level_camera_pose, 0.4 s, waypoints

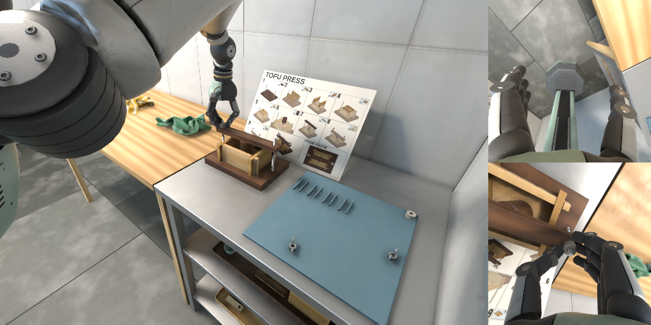R -72 344 773, -5 100 2, -99 -5 16, 17, tips 0 -18 145, 23 12 145, 0 17 147, -23 12 145. L -498 295 584, 0 100 0, 97 0 22, 126, tips 0 76 145, 23 -74 147, 0 -74 147, -23 -74 147. Base. Camera 483, 0 55 83, 100 0 0
R482586443495600502401495516017t500500500i500500500m500500500r500500500 L375574396500600500597500522126t500500500i500500500m500500500r500500500 B500500500

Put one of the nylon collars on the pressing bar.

Rt500499500m500501500r500501500
